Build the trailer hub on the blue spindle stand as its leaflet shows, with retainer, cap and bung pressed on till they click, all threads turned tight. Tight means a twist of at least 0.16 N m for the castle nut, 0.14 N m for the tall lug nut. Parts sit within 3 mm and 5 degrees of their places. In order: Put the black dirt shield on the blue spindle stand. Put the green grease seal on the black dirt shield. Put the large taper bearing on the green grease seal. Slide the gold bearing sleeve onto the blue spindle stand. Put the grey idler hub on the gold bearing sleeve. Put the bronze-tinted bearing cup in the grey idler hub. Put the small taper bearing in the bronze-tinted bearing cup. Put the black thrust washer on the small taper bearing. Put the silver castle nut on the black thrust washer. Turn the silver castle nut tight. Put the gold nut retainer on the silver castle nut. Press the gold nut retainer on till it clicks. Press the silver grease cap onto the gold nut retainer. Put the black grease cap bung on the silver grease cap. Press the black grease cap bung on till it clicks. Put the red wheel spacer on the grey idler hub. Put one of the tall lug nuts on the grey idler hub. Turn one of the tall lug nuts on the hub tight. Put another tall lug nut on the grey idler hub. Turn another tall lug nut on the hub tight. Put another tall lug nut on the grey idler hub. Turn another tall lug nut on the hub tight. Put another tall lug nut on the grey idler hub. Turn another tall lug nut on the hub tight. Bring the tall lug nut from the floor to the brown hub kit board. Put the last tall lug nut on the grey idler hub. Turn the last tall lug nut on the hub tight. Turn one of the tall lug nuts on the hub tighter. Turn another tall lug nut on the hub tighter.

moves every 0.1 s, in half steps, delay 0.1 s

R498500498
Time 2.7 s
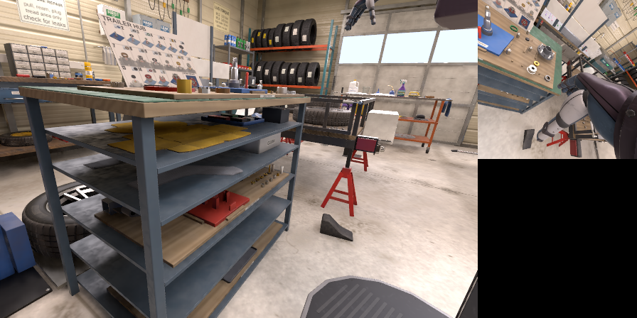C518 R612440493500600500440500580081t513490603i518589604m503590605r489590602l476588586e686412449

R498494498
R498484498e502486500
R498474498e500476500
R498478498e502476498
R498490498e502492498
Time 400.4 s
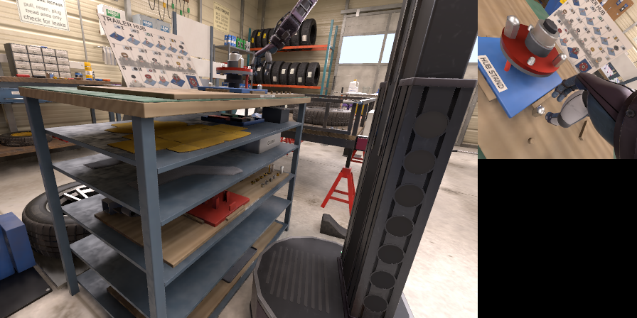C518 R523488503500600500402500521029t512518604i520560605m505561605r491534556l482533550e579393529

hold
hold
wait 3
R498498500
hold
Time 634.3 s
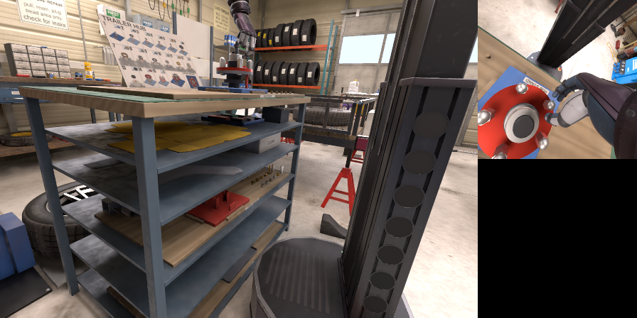C518 R501473470472593525570538439032t513517604i520561605m505561605r492534555l482533550e531385510

hold
R501514496502502500500
R499528494502504500500
R501538494
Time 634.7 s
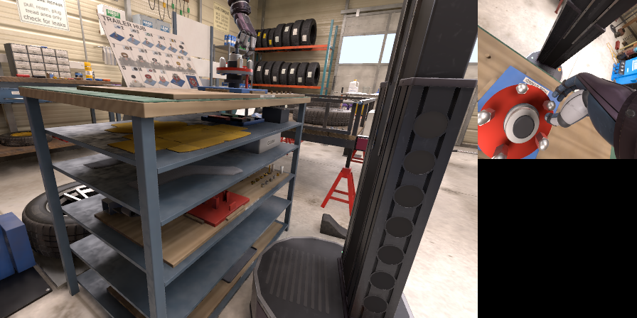C518 R501474470471593524570538439032t513517604i520561605m505561605r492534555l482533550e531386510

R501534496500502500500t500506500i500494500m500494500
R502524498t500512500i500488500m500488500
Rt500505500i500495500m500496500
Rt501511497i500496498m500496498r500500499l500500499
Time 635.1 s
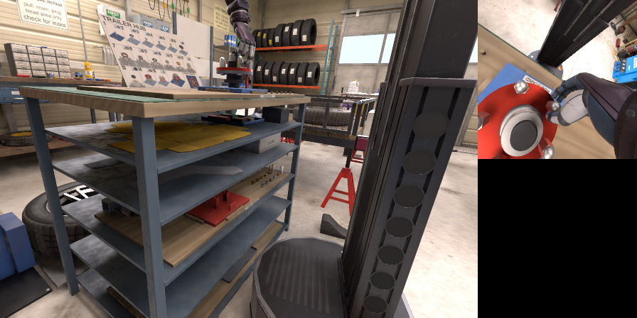C518 R501480470472593525569538438021t513522605i520556606m505556605r492534555l482533550e531390508

Rt502523491i499492496m499491495r500500497l500500498
Rt502525489i499490496m499490495l501500498
R501498496500506500500t502524489m499488494l501501498
R501498494500530500500t502527487i498491496m500486493r500500498l501501498
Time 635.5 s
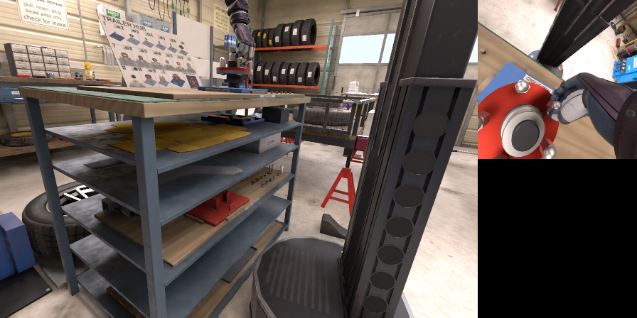C518 R501480470472593525569537438014t514526604i520550604m505555605r492534553l482533548e531390508

R502498492502558500500t503530485i498490496m500484492r500500498l500500498e509498508
R502498492502578500500t504533482i498488495m500482491r500500498l500500498e510496510
R500498492502578500500t505535480i498487494m500481490r500500498l500500498
R500498492500556502500t506538478i497486494m500478489r500500498
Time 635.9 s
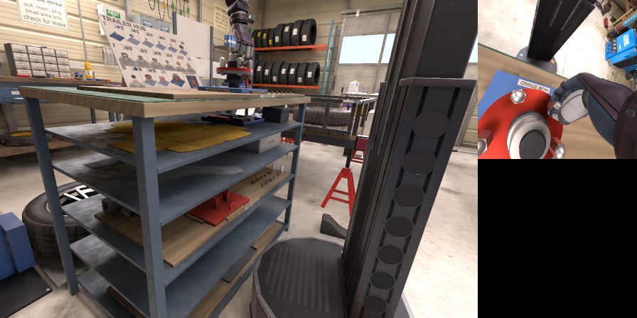C518 R501480470481593532548537421013t512526604i520549603m504555604r492534551l482533546e532390509

Ri497487495r500500498l500501498
hold
hold
Rt511538478r500501499l500501499
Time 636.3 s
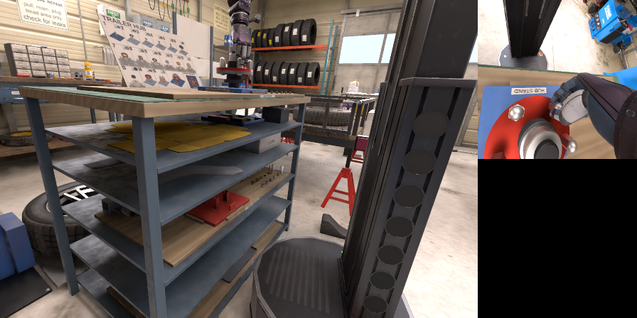C518 R502481470490593535527536411012t508526603i518547603m504554604r492534548l482534543e534391511

R497498493503516503500
R495498493503546503500
R496498491502570502500
R494498490502582502500t511539478r499501499
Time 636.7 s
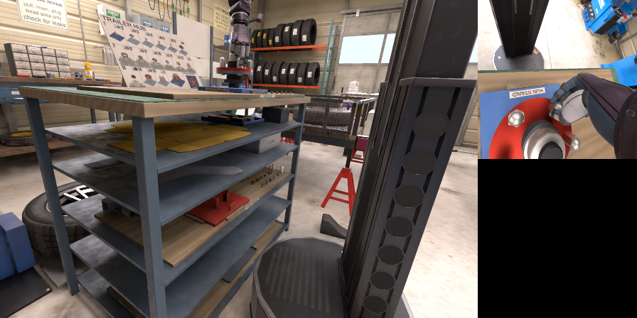C518 R502481469496593537512537408012t508526604i518546603m504555604r492535548l482535543e534391511

R495496493502568502500e509498508
R495496493504540501500t514539478i499491496
Rt516538479i500493497r500501500
R497498495504504501500t518537479i500495497
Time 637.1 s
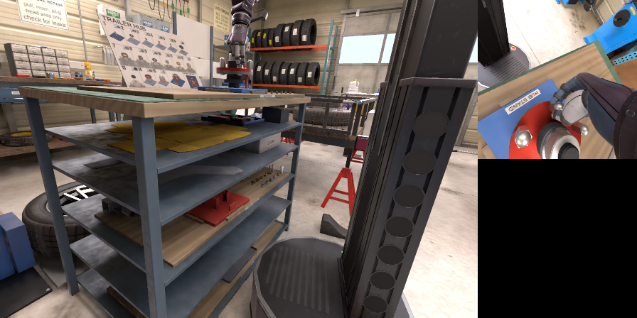C518 R502481469510593536479537409011t504526603i518544602m505556605r491536547l482535543e536391513

Rt518536481
Rt514528488i499497499m500482493
Rt505510498i500499500m500494498
Rt499499500i500501500m500501500
Rt499497500i500503500m499503500
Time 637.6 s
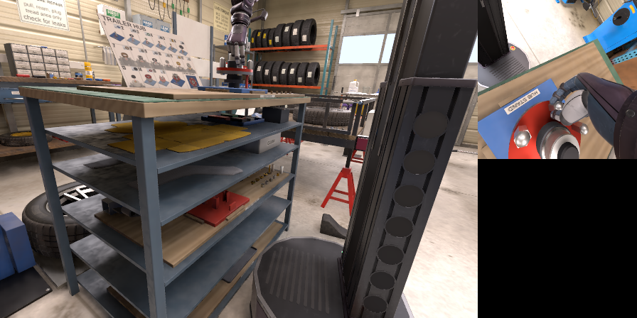C518 R502481469510593536478537410012t505524604i519543602m506556605r491536547l482535543e536391513

Rt500497499i500506500m499506500
Rt505492500i501514502m500509500r500498502l500499503
Rt508493500i501517502m500504500r500497504
R500498498t508496501i500512502m500500501r500499505l501498505
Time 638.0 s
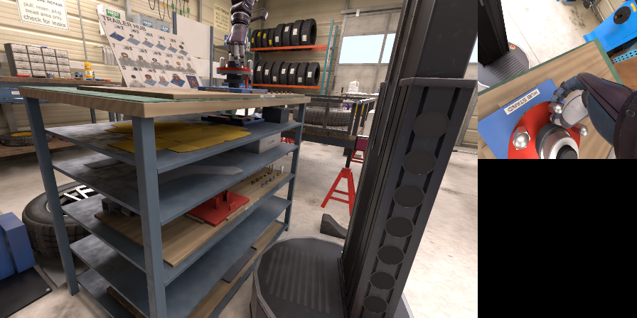C518 R502480468509593536478538410024t505519603i519551603m505562605r491536547l482535543e536391513

Rt504500500i500504501m500498500r500500503l500500503
Rt501502501r500500502l500500502
Rr500500502l500500501
Rl500500501
Rt500501500r500500502l500500501
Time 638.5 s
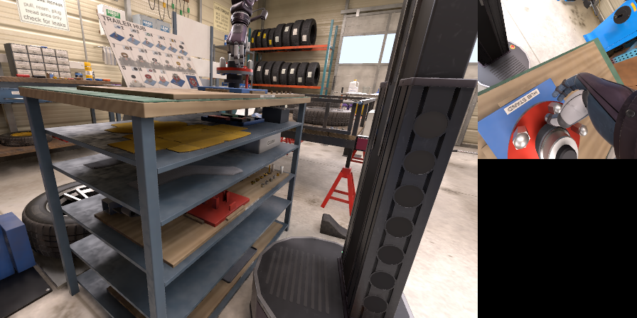C518 R502480468509593537478538410032t512517605i520561605m505562605r492534553l482533548e536391513

Rr500500502
R500500500500478500500
R498500502500440500500l501500501
R497498503500408502500
R502498502500394500500
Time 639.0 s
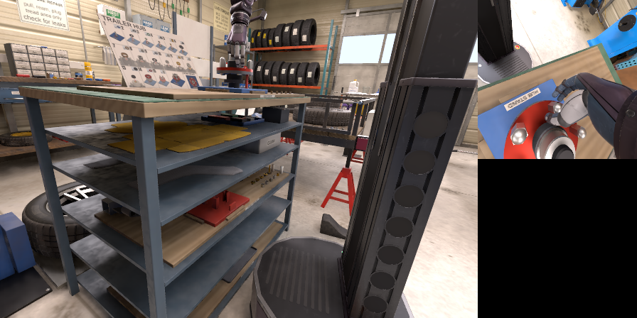C518 R501480469501593538499538407031t512518605i520561605m505562605r492534555l482534549e534391511

R504498501500412500500t500512500i500489500m500489500l500499501
R504500499500450500500
R502500498500482500500t500506500i500494500m500494500
Rt501512496i499497499m500496498r500500499l500500499
